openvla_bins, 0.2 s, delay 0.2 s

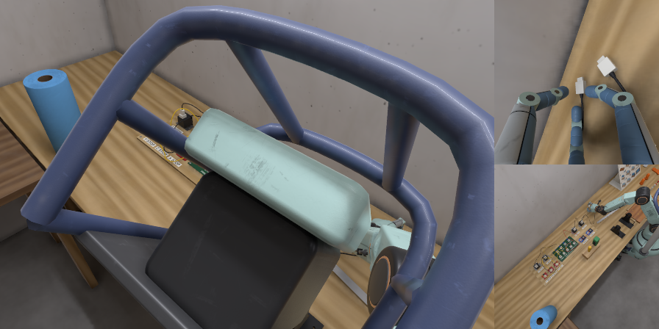R 425 208 966, 65 15 75, -54 79 31, 31, tips 0 -23 147, 21 12 146, -21 12 146. Base. Camera 1679, 4 -73 -69

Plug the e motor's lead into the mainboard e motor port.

126 126 128 127 143 143 54 128 128 128 128 128 128 128 128 128 128 128 128
